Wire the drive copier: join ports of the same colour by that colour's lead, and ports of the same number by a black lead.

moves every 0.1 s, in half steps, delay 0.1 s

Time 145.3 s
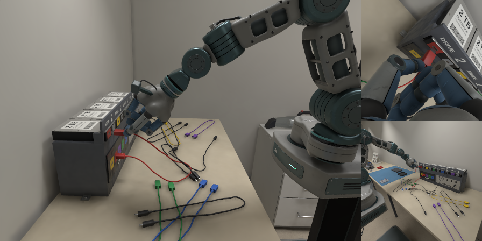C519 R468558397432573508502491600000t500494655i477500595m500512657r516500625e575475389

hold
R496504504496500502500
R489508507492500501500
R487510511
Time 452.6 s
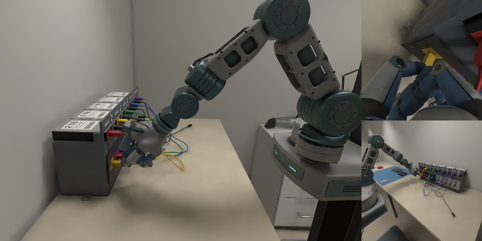C519 R463584399434575510508494599000t500499653i477500595m500517658r516500625e557484391

hold
R484500499
hold
R486500499i499500501r502500498
R496500498t500508495m500484492
R506500497
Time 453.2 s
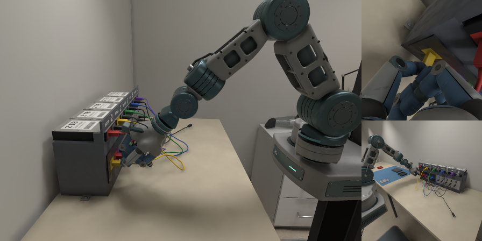C519 R463584399434575511508493599000t500499653i477500595m500517658r516500625e557484391

R508500497
hold
hold
Rt500503498m500489494
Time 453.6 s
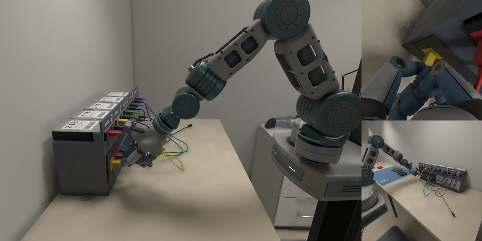C519 R464584399433574510508494599000t500499653i477500595m500517658r516500625e558484391

Rt500498500m500501500
hold
Rt500498500
R502500500t500498500
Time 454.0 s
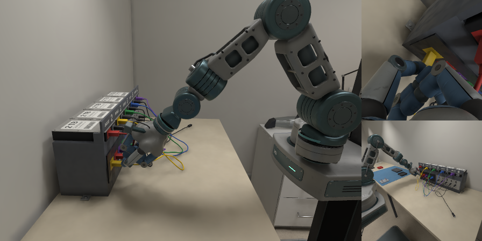C519 R464584398434574510508494600002t500497653i477500595m500518658r516500625e558484391

Rt500498500m500501500
Rt500498500
Rt500498500m500501500
Rt500498500m500501500
Rt500498500m500501500
Rt500497501m500501500
Rt500497501m500501500
Rt500497501m500501500
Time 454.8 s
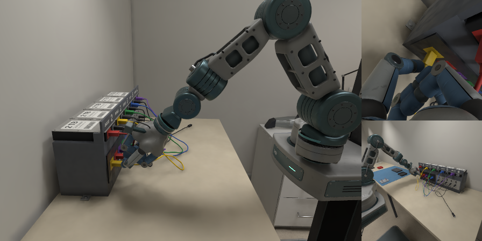C519 R464584398434574510508494600009t500492653i477500595m500519658r516500625e558484391

R506498501t500486504i499500503m500503499r504500495
R532490503
R562480505m500502500e556476497
R588476508e577470497
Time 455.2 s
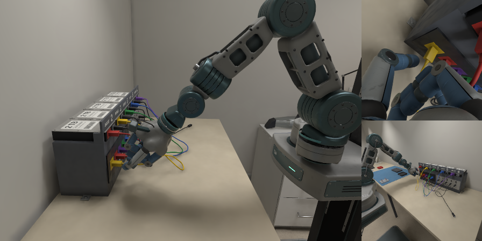C519 R471582399434574510508494600024t500479657i477500595m500522657r516500625e564481391

R599476511500502500500e587466498
R594472528498508498500
R584462547496514496500
R571454564495520494500
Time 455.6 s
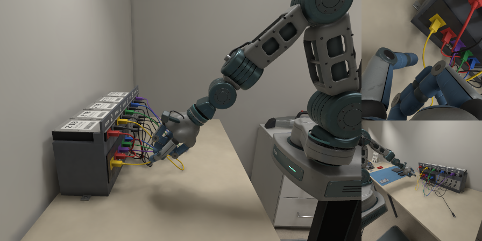C519 R491575405434575512513495599026t500478657i477500595m500522658r516500625e583474391

R558452575493524491500
R549454585493528491500
R542460592495532494500
R536470595496534496500
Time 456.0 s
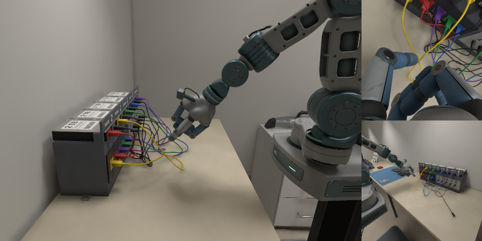C519 R502565422441578520532499595026t500478657i477500595m500522658r516500625e595471391

R526478599496538498500
R516490598498540498500
R508498595500540498500
R504502593500538498500
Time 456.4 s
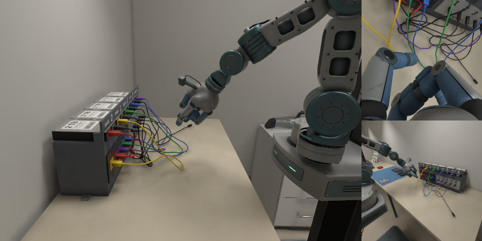C519 R507563443450580534557500582026t500478657i477500595m500522658r516500625e593471394

R504502593500538500500
R504504593502540500500
R502504591502540500500
R500506588500538500500
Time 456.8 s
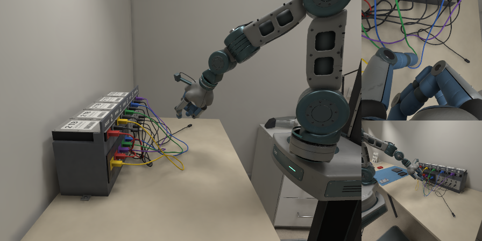C519 R508564463462580547578500563026t500478657i477500595m500522658r516500625e583472400

R501510586500538500500
R501514584500538500500
R501516580500538500500
R499518580500538500500
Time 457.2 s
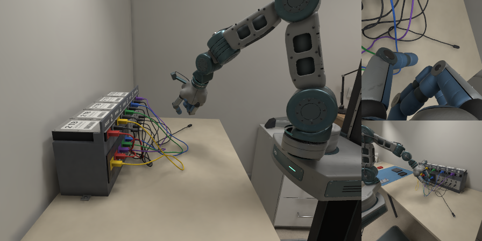C519 R509566481477580555592501538026t500478657i477500595m500522658r516500625e570474409

R497522576500538500500e438528545
R498526574500538500500e436538547
R498530570500538500500e435536551
R496534568500538500500e435538553
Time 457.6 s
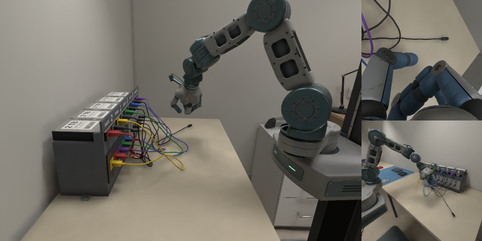C519 R509572497493581559599500511026t500478657i477500595m500522658r516500625e557481419

R494536568500538500500
R495538562500538500500
R495542560498538500500
R495546560498538500500
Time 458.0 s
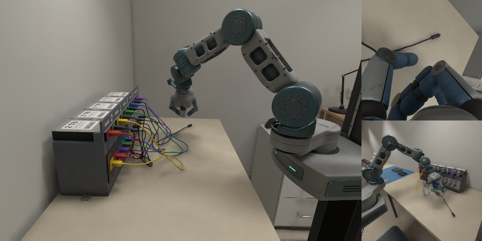C519 R508580511511581557598500482026t500478657i477500595m500522658r516500625e543491432

R495544560498538502500
R493544558500536502500
R493542556500534500500
R496534544498526500500
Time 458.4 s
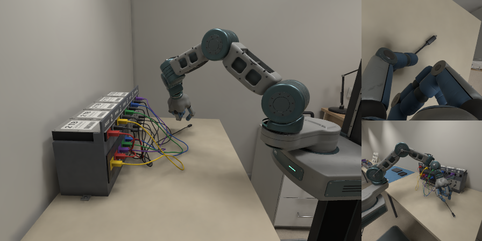C519 R507590523525582551590500456026t500478657i477500595m500522658r516500625e531503445

R497524530500518502500
R499510516500510502500
R500502504500504500500
hold
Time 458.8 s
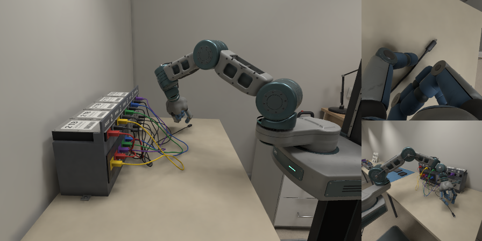C519 R507593527530583548585500448026t500478657i477500596m500522658r516500625e528508451

hold
R500500500t500509500m500491500
hold
Rt500507500
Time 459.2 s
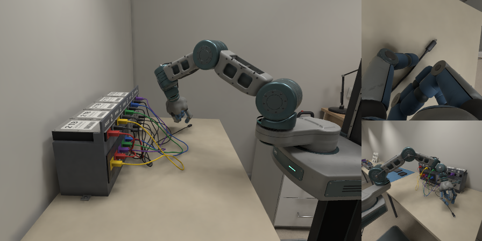C519 R507593527529582548585500448014t500484658i477500595m500517658r516500625e528508451

hold
hold
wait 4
R513514517500504500500
R525528532500506500500
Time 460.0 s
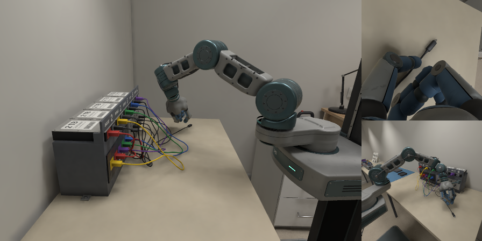C519 R507593527529582548585500448008t500486657i477500595m500513658r516500625e528509452

R529538539500508500500
R523538530500506500500
R514534519
R509530513
